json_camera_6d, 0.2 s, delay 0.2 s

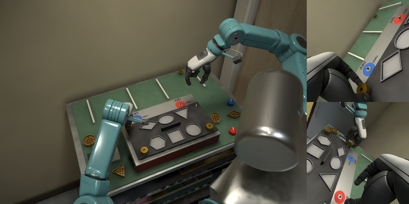R 162 -77 936, 3 68 74, -99 12 -7, 20, tips 15 23 124, 15 71 126, 6 44 74. L -92 87 937, 3 68 73, 3 73 -68, 11, tips 15 -29 124, 15 -63 125, 7 -45 63. Base. Camera 1683, -3 -68 -73
{"right": {"position": [0.162, -0.077, 0.936], "rotation": [0.131, 0.727, -0.674, -0.991, 0.116, -0.067], "gripper": 0.020, "thumb": [0.015, 0.023, 0.124], "index": [0.015, 0.071, 0.126], "middle": [0.006, 0.044, 0.074]}, "left": {"position": [-0.092, 0.087, 0.937], "rotation": [0.999, -0.044, 0.002, 0.034, 0.731, -0.682], "gripper": 0.011, "thumb": [0.015, -0.029, 0.124], "index": [0.015, -0.063, 0.125], "middle": [0.007, -0.045, 0.063]}, "base": [0.000, 0.000, 0.000]}

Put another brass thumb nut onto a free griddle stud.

{"right": {"position": [0.161, -0.094, 0.940], "rotation": [0.033, 0.735, -0.677, -0.999, 0.045, 0.000], "gripper": 0.027, "thumb": [0.015, 0.018, 0.124], "index": [0.015, 0.076, 0.126], "middle": [0.006, 0.043, 0.074]}, "left": {"position": [-0.092, 0.088, 0.938], "rotation": [0.999, -0.044, 0.002, 0.034, 0.731, -0.682], "gripper": 0.009, "thumb": [0.015, -0.028, 0.124], "index": [0.015, -0.065, 0.125], "middle": [0.007, -0.045, 0.063]}, "base": [0.000, 0.000, 0.000]}
